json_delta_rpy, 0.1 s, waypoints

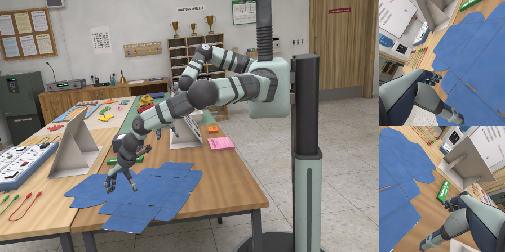R 523 1 919, -8 0 -100, 100 -4 -8, 81, tips 13 -10 103, 18 89 104, 3 90 105, -11 90 102. L 572 431 866, -8 3 -100, -98 17 9, 81, tips 13 10 103, 17 -89 104, 4 -90 105, -11 -90 102. Base. Camera 79 1333 1355, 23 -93 -27, -97 -21 -10

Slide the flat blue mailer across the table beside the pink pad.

{"right": {"position": {"x": -0.2, "y": 17.8, "z": -30.0}, "rotation": {"roll": 0.0, "pitch": 0.3, "yaw": -0.3}, "thumb": {"thumb_x": 0.0, "thumb_y": 0.1, "thumb_z": 0.0}}, "left": {"position": {"x": 0.5, "y": 18.8, "z": -11.1}, "rotation": {"roll": -0.4, "pitch": -3.1, "yaw": -0.8}, "grip": 0.99, "thumb": {"thumb_x": 0.5, "thumb_y": 0.2, "thumb_z": -0.2}, "middle": {"middle_x": 0.0, "middle_y": -0.2, "middle_z": 0.0}, "ring": {"ring_x": 0.1, "ring_y": 1.9, "ring_z": 0.0}}, "base": {"forward": 0.2, "left": 0.1, "turn_left": 0.0}}
